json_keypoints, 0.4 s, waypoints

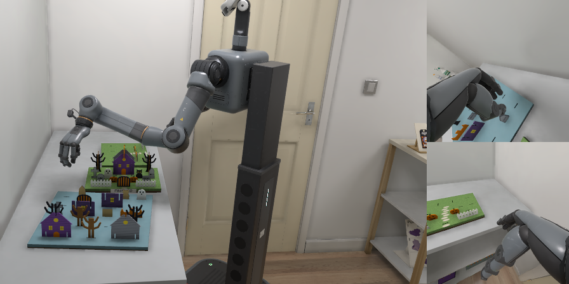R 430 -110 77, -10 52 -85, 99 2 -10, 96, tips 17 -13 122, 29 106 123, 6 107 125, -18 107 121. L 373 632 149, -1 4 -100, 24 -97 -4, 21, tips 17 -28 123, 25 -66 125, 6 -66 125, -13 -40 67. Base. Camera -810 1639 764, 47 -82 -32, -85 -52 9
{"right": {"points": [442.3, -172.2, 179.1, 372.6, -110.9, 83.4, 488.0, -108.4, 71.3], "thumb": [16.9, -12.7, 121.9], "index": [29.1, 106.0, 123.5], "middle": [5.6, 107.0, 124.6], "ring": [-18.0, 106.8, 121.1]}, "left": {"points": [373.7, 627.2, 268.4, 377.8, 611.9, 147.7, 368.0, 651.6, 149.3], "thumb": [16.8, -28.1, 123.2], "index": [25.2, -65.6, 124.9], "middle": [5.6, -65.6, 124.7], "ring": [-13.1, -40.1, 66.7]}, "base": [0.0, 0.0, 0.000]}

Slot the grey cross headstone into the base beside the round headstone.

{"right": {"points": [442.3, -172.0, 179.3, 372.7, -110.8, 83.5, 488.0, -108.5, 71.4], "thumb": [16.8, -12.7, 121.9]}, "left": {"points": [289.8, 753.9, 227.4, 298.6, 740.0, 106.7, 274.9, 774.0, 108.2], "thumb": [16.8, -28.2, 123.2], "index": [25.1, -65.5, 124.9], "middle": [5.6, -65.9, 124.8], "ring": [-13.1, -40.1, 66.8]}}
